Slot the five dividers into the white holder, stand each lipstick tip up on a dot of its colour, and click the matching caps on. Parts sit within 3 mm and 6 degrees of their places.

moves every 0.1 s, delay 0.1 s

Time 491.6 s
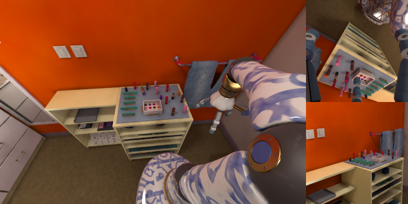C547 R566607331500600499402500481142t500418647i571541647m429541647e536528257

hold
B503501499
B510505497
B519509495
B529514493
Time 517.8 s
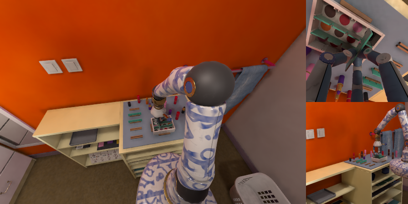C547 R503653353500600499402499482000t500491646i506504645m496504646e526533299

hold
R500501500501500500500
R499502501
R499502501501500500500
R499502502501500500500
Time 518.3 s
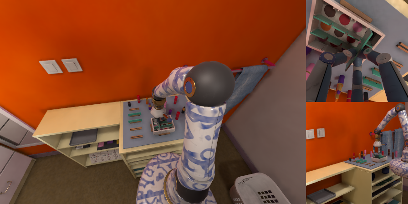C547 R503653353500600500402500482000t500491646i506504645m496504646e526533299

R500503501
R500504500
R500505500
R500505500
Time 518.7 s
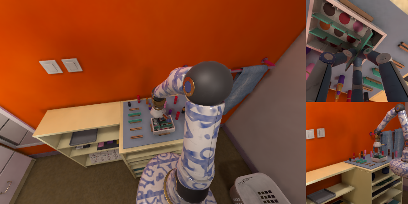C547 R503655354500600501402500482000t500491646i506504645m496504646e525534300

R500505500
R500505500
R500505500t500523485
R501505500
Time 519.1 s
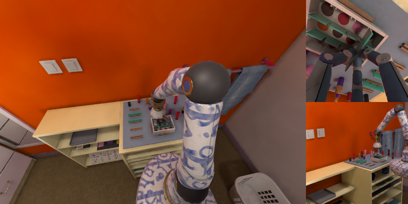C547 R503657354500600501402500482000t500491645i506504645m496504646e525535301

R501503499
hold
hold
Rt500512493i485491489m516490488
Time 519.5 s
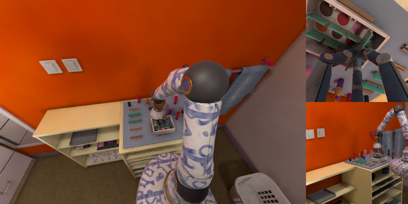C547 R503658354500600501402500482000t500491645i506504645m496504646e525535302

Rt500501500i499500500m501500500
Rt500499500i501500500m499500500
R500500500t500499500i501500500m499500500
R500499500t500498499i502500499m499500499
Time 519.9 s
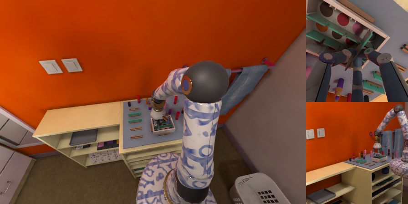C547 R503658354500600501402500482003t500489646i507505646m493505647e525535302

R500497500t500498499i502501499m499501499
R501489500t500491500i508504501m491505500
R503482500i508504501m489505500
R507486500499500500500t500495501m491504501
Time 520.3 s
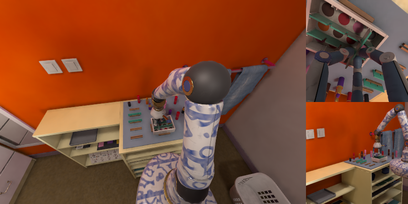C547 R503655354500600501402500482014t500483646i512507646m489508646e525534300

R509497500i504502501
R507506500m499500500
R503511500499499500500
R500513500
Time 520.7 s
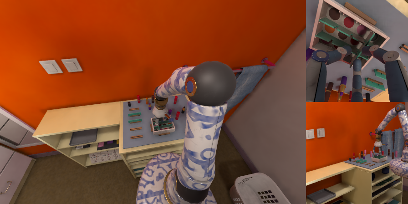C547 R506654354499600500402499482023t500480647i516510646m483510646e526534299

R500514500500500500500
R500509500
Ri501500500m499500501
Ri502501501
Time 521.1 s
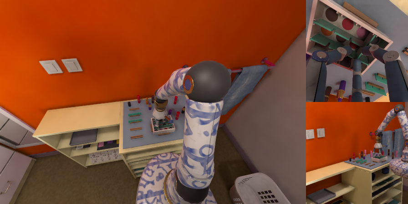C546 R506658354499600499402499482023t500480647i516510646m484509646e526535302

Ri503501501
R500501500t500497500i505502501m495503501
R498497500500502500500t500494500i509505501m491505501
R494492501500505500500i510505501m490505501
R490490503500510500500i505503501m495503501
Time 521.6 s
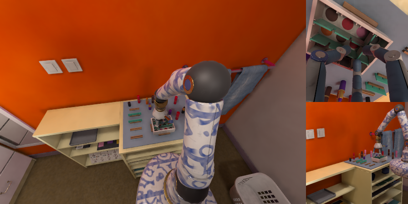C547 R505657353499600499401499484033t500476647i522512647m479512647e526535301

R487490504500515500500i499500500m499500500
R485492504500518500500m502499500
R484494504500519500500
R483495504500519500500
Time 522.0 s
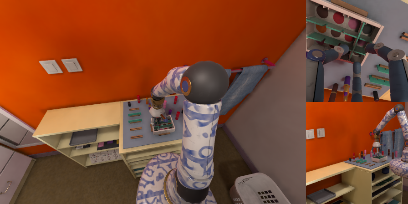C547 R501654355500600499400500502038t500474647i524514647m476514647e524534301

R483496505500519500500
R482497505500518500500
R482497505500518500500
R483497504500519500500
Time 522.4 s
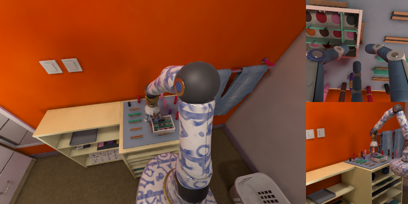C547 R493652357500600499405500532036t500474647i523513647m477513647e519536302

R483497504500519500500
R483498504500519501500
R483499504500519501500
R482499505501518500500
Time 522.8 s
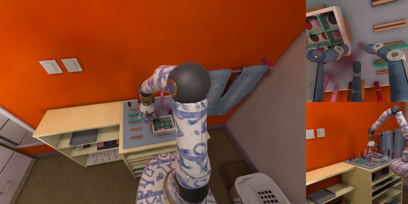C547 R486651358500600499416501554036t500474647i523513647m477513647e517537303

R482499505501518500500
R482499505500518500500
R483499504500519500500
R483499504500519500500
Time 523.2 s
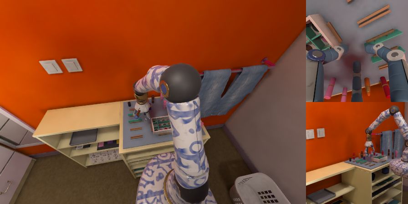C547 R479651360500600499433501574036t500474647i523513647m477513647e512538305

R482500504500519501500
R482500504500519501500
R483500505500518500500
R483500504500517500500
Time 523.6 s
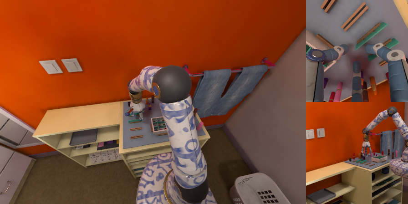C547 R471651362500600499457501590036t500474647i523513647m477513647e507540306

R484501504501517500500
R487502503501513500500
R490503503500508500500
R494502502
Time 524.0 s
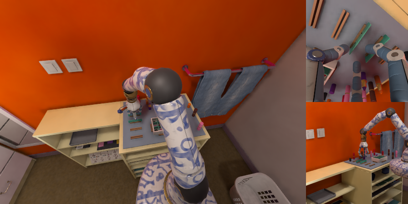C547 R465651364500600499479501598036t500474647i523513647m477513647e503543308

R498500501500501500500
hold
hold
R501508500t500503500i497498500m503498500
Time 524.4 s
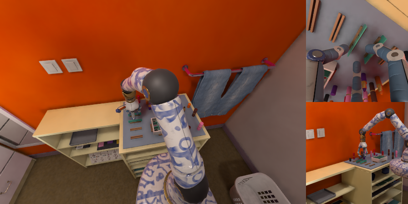C547 R463652364500600499482501598036t500474647i523513647m477513647e501543309

R501517499t500505500i495497500m505497500
R501523499t500505500i495497500m505497500
R500524500t500505500i495497500m505497500e492508506
R500521500t500505500i495497500m505497500e492507506
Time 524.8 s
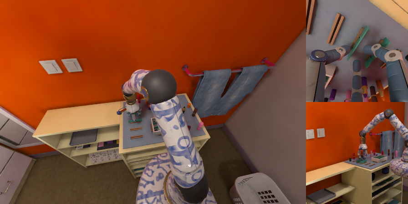C547 R464658364500600499482501598027t500478647i519511647m481511647e500545311

R500517499t500505500i495497500m505497500e494506505
R501511500t500505500i495497500m505497500
R500506500t500505500i495497500m506497500
R500502500t500505500i495497500m506497500
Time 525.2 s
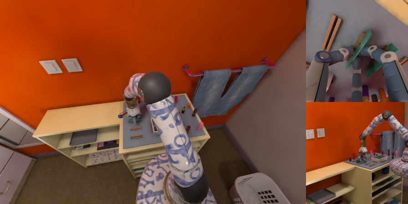C547 R464666364500600499482501598013t500485647i513507647m488507647e497549313

Rt500505500i495497499m506497499
Rt500505500i494497499m506496499
Rt500500499i494497499
Rt500506497i492495496m508495495
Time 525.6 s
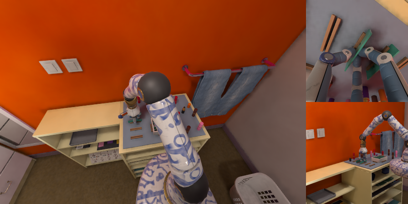C547 R464666364500600499482501598004t500489648i509505648m492505648e497548313

R501498500t500516491i481489486m520488485
R503491499t500525484i472484475m529483474
R507483498t500526482i471483472m530482471
R512481497500495500500m530482472
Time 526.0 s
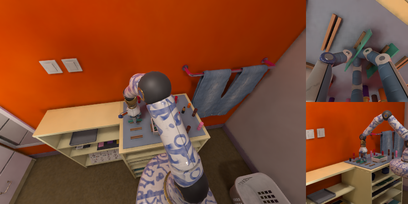C547 R465663363500600499482501598000t500491646i505504646m495504646e499546311

R516483497500489500500t500525484i472483474
R518486497500484500500
R518488497500481500500
R518490496500480500500
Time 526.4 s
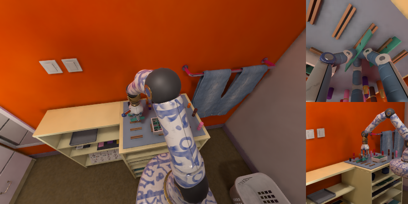C547 R471657362500600499465501594000t500491646i505504646m495504646e505542308

R519492496500481500500
R519493496500481500500
R519494496499480500500
R520494496499480499500
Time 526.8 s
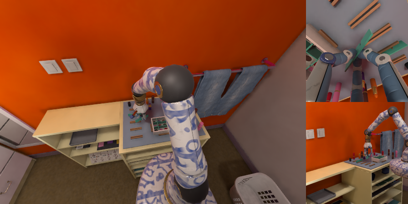C547 R479653361499600500440500580000t500491646i505504646m495504646e512539305

R520495496500481499500
R519495496500481500500
R520496496499480500500
R520497496499481500500
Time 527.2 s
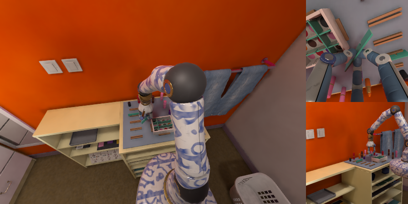C547 R486651360499600500422500563000t500491646i505504646m495504646e516537303

R520497496500481499500
R521497496500480499500
R520498496500480500500
R520499496500481500500
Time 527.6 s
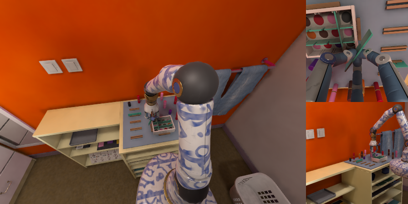C547 R495650358500600499407500538000t500491646i505504646m495504646e520535301

R520499496500481500500
R520500495500481500500
R520501496500480500500
R520502496500481499500
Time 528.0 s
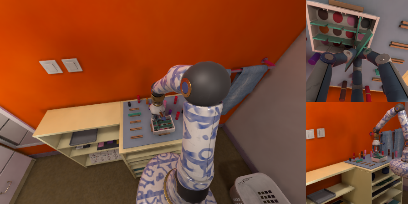C547 R503650356499600499401499511000t500491646i505504646m495504646e524533298

R518503496499482499500
R514505497499487500500
R510507498500491500500
R505505499
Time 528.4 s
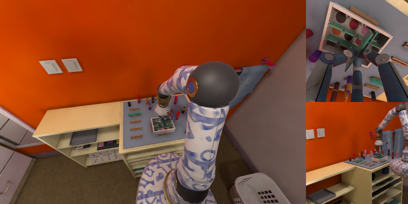C547 R510651355499600499401499486000t500491646i505504646m495504646e527533298

hold
hold
hold
R501501501500499500500
R501502501
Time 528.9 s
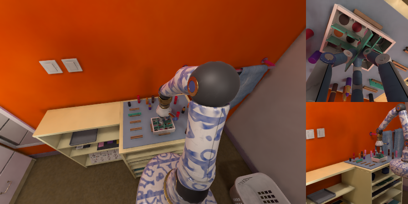C547 R511653355500600499402499482000t500491646i505504646m495504646e528533298

R500503501501499500500
R499503501
R500504501
R500504500
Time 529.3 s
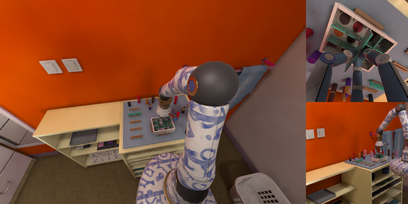C547 R511654355499600500402500481000t500491646i505504646m495504646e528534299

R500505500
R500505500
R500505500
R500504500
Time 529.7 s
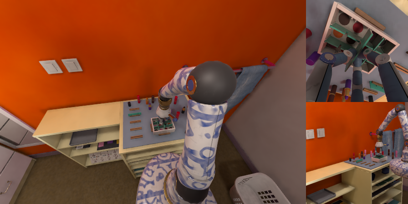C547 R511656355500600500402500481000t500491646i505504646m495504646e528534301

R501504500
R501504500
hold
hold
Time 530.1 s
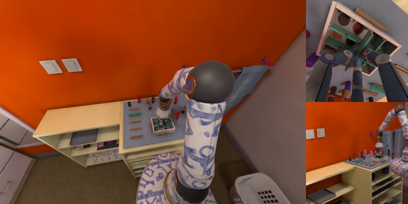C547 R512658355499600500402499481000t500491646i505504646m495504646e528535302

hold
Rt500513493i484490489m517490489
Rt500499500i499500500m501500500
Ri501500500m499500500
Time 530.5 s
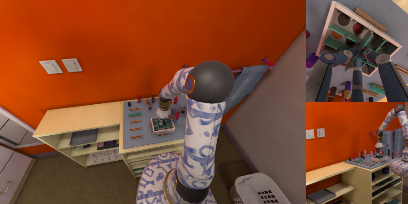C547 R512658355499600500402499481000t500491646i505505646m494505647e528535302

Rt500499499i501500499m499500499
Rt500499499i501500499m499500499
R500497500t500498499i502501499m498501499
R501488500t500491500i510504500m491505500
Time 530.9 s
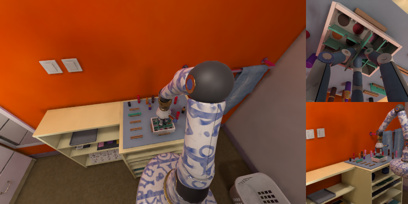C547 R512658355500600500402499481005t500488646i507506646m492506646e528535302

R503481500i510504501m489505500
R506486500t500495501m492503500
R509497500499501500500
R507506500
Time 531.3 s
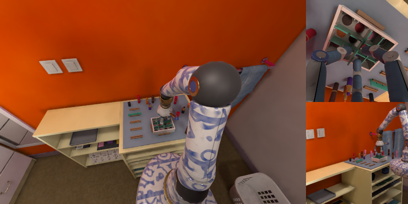C546 R513652355499600500402499481023t500480646i516510646m483510646e528533298

R503511500
R500514500
R500514500
R500509500m500500501
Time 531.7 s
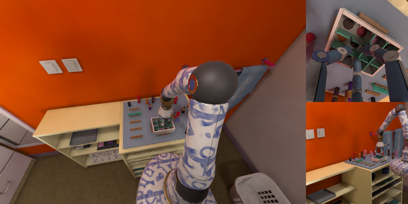C547 R515657355499600499402499482023t500480647i517510646m483510646e529534301

hold
hold
R496497502500502500500t500494500i507504501m494504501
R492492504500505500500i508505501m493504501
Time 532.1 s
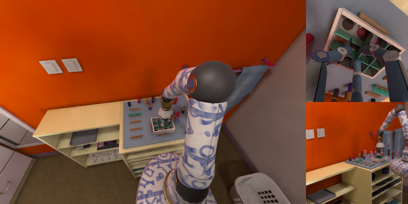C547 R514658355499600499402499482023t500480647i517510646m483510646e529535302

R487490506500511500500i506503500
R483491507500515500500i501501500m498501500
R480492509500518500500
R479494510500519500500
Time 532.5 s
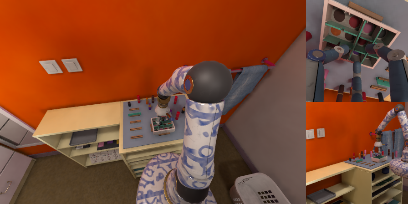C547 R509654358500600499400500499037t500474647i523513647m477513647e526535301

R479495510500519500500m501500500
R478496510500519500500
R478496510500519500500
R478497509500519500500
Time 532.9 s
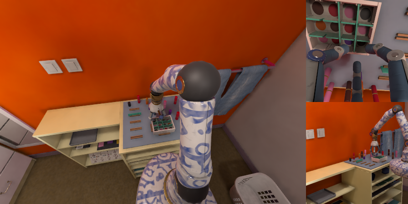C547 R500652362500600499404500527036t500474647i523513647m478513647e522536304

R478498509500519501500
R478498510501519501500
R478498510501519500500
R478498510500519500500
